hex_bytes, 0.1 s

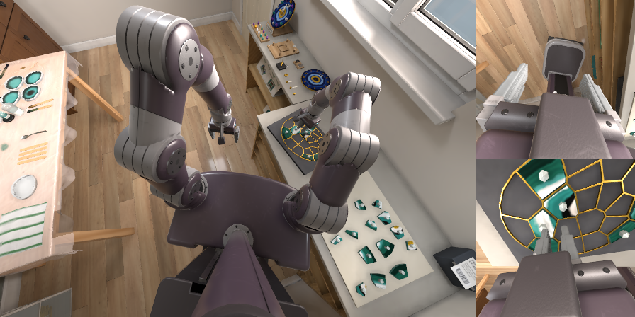R 350 755 468, 0 100 -1, 51 -1 -86, 21. L -59 625 344, 0 100 0, 99 0 -17, 94. Base. Camera 1589, 0 93 36, 100 0 0

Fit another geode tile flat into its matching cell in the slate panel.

7FD9457F9802807816C71800800800800800800000800800800
